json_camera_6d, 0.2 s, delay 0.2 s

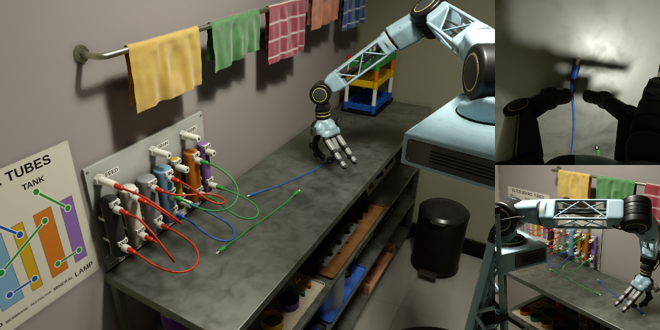R 319 -21 1819, 13 93 35, 60 21 -77, 17, tips 0 -21 157, 30 123 159, 0 19 160, -30 123 159. Base. Camera 867, -4 -88 -46
{"arm": {"position": [0.319, -0.021, 1.819], "rotation": [0.790, -0.312, 0.527, 0.598, 0.208, -0.774], "gripper": 0.017, "thumb": [0.000, -0.021, 0.157], "index": [0.030, 0.123, 0.159], "middle": [0.000, 0.019, 0.160], "ring": [-0.030, 0.123, 0.159]}, "base": [0.000, 0.000, 0.000]}

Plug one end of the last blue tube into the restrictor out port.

{"arm": {"position": [0.242, -0.018, 1.763], "rotation": [0.800, -0.306, 0.516, 0.588, 0.228, -0.776], "gripper": 0.017, "thumb": [0.000, -0.022, 0.157], "index": [0.030, 0.125, 0.156], "middle": [0.000, 0.019, 0.160], "ring": [-0.030, 0.125, 0.156]}, "base": [0.000, 0.000, 0.000]}
